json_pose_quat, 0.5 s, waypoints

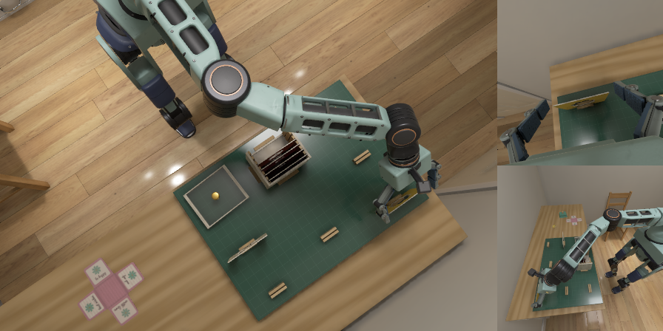R 845 120 121, 62 -9 -78, -16 -99 0, 138. Base. Camera 597 -192 1070, -10 9 -99, 69 73 0
{"arm": {"position": [0.845, 0.120, 0.121], "rotation": [0.024, 0.939, -0.074, 0.334], "gripper": 0.138}, "base": [0.000, 0.000, 0.000]}

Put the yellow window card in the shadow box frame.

{"arm": {"rotation": [0.023, 0.940, -0.074, 0.333], "gripper": 0.118}}
